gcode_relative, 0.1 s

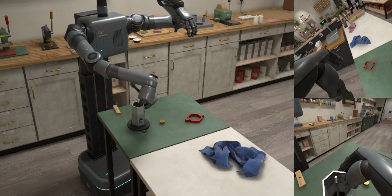R 555 -97 125, -60 -6 -80, -15 99 4, 2, tips 17 39 123, 24 57 125, 6 58 124, -13 49 120. L 499 247 440, 0 0 -100, -100 0 0, 96, tips 17 13 122, 29 -106 123, 6 -107 125, -18 -107 121. Base. Camera 1707 -999 923, -69 56 -46, 63 77 -1

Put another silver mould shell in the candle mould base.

T1 G91 G1 X0.0 Y0.0 Z0.0 A0.0 B0.0 C0.0 S6.5
T1 M100 (thumb) 0.0 -3.1 0.4
T1 M100 (index) 0.1 3.0 0.1
T1 M100 (middle) 0.0 2.6 0.0
T1 M100 (ring) -0.6 3.3 0.0
